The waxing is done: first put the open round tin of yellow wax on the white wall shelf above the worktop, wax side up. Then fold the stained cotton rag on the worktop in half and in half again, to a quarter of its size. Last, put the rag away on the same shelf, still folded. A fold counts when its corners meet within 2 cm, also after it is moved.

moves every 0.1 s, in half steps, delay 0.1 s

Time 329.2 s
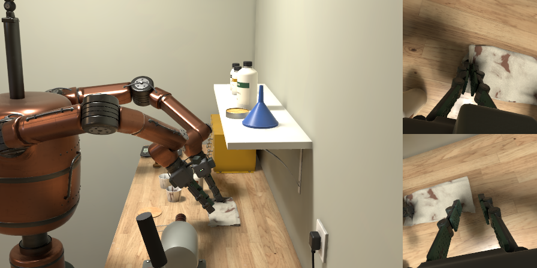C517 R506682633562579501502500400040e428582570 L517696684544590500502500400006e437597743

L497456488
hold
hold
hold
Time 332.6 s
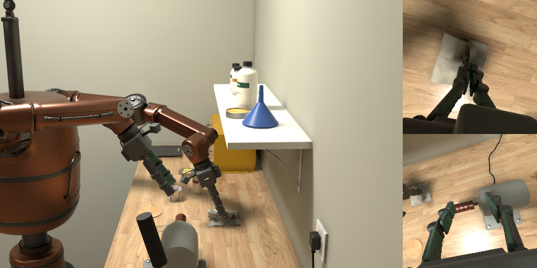C517 R475636572557582501502500400069e366574522 L517692641535594500502500400002e434611700

L497532480
L499526484500500500512
R498498500 L499516490
L499490492
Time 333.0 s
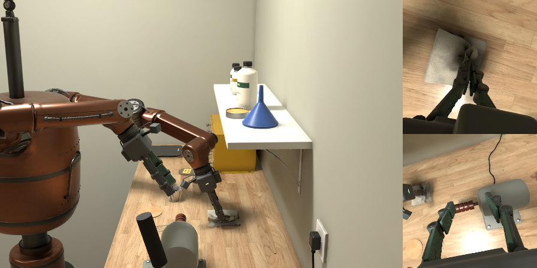C517 R475636572557582501502500400069e366574522 L517696638534594501502500400005e432616695

L500456496
L501436512498500496497
L501436542495500492500
L501456572491500487495
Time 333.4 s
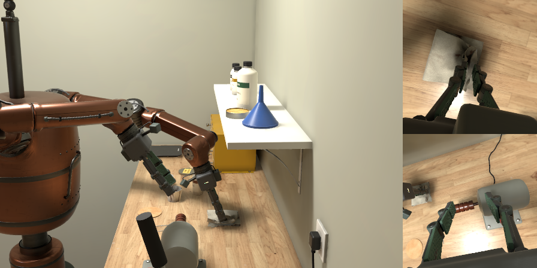C517 R475636572557582501502500400069e366574522 L517690637535594500502499400012e434609700

L501484592489500485500
L498512584489500485500
L496538558
L496556528496500496500
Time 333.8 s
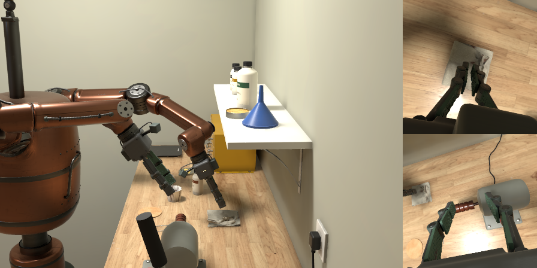C517 R475636573557582501502500400069e366575522 L518688651543590495502494400009e438601720

L499564510
L500554502500500500509
L500534496504500500500
L497514488506500500524
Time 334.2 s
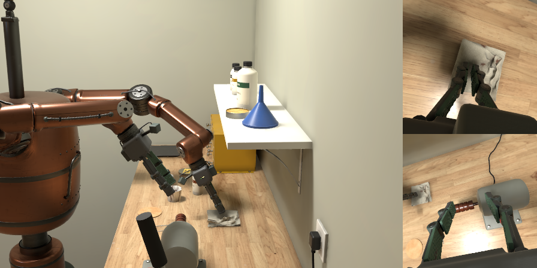C517 R475636572557582501502500400069e366575522 L517697653544590494502493400011e438606720

L497502480508500501500
L498502478506500502527
L500502476506500502500
L500504478504500500524
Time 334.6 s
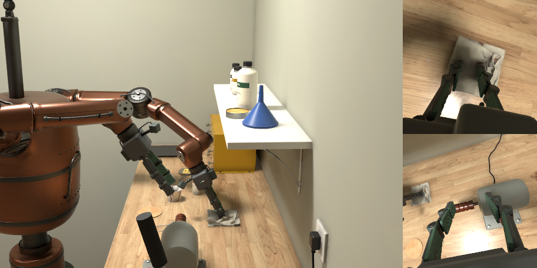C517 R475636572557582501502500400069e366574522 L517698650544590497501496400043e437607714

L500504478
L500504478502500500523
L502506478
L502506478500500500525
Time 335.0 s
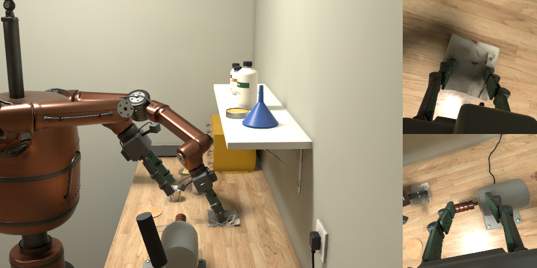C517 R475636572557582501502500400069e366574522 L517698646544590499501498400072e437609709

L502508478500500500500
L503508480
hold
L499492492500500504496
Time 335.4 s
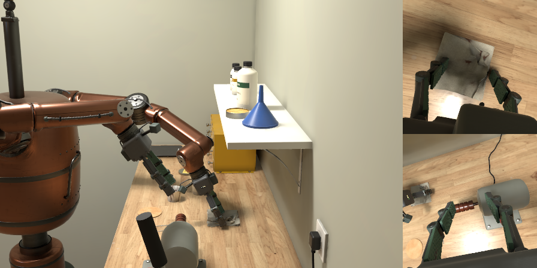C517 R475636572557582501502500400069e366574522 L518699643544590499502499400093e436611706

L500468498501500512500
L498448498501500514487
L492436497500500506500
L479442494501500492483
